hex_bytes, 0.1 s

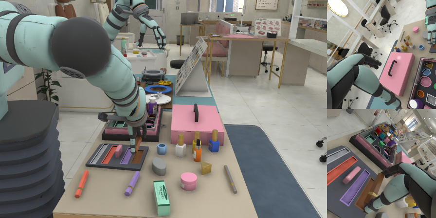R -74 408 786, 0 100 4, 19 -4 98, 80, tips 12 -4 105, 18 86 105, 3 90 104. L -47 157 1100, 0 100 0, -84 0 54, 81, tips 13 10 103, 18 -89 104, 3 -90 105. Base. Camera 466, 1 35 94, 100 -2 0

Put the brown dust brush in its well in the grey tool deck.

8018138237FF7FB809338800800800800800800800800800800800800800800800000800800800800800800800800800800800800
